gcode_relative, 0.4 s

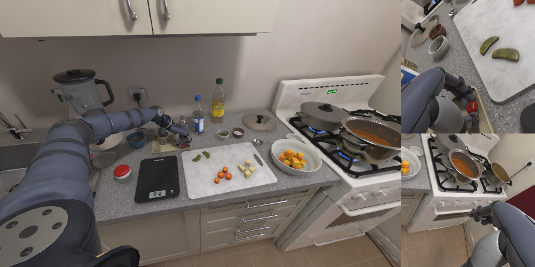R 465 -396 1262, 0 0 -100, 100 0 0, 96, tips 15 -12 123, 21 106 124, 4 106 125, -13 107 122, -28 104 102. L 580 440 931, 0 0 -100, -72 70 0, 14, tips 15 -32 124, 23 -63 125, 7 -60 125, -10 -41 59, -21 -40 53. Base. Head 32 38. Camera 124 46 1473, 67 42 -61, 53 -85 0

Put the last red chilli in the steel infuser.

T2 G91 G1 X-2.9 Y20.2 Z58.2 A0.0 B0.1 C1.3 S0.1
T2 M100 (ring) -1.0 -0.8 -0.4
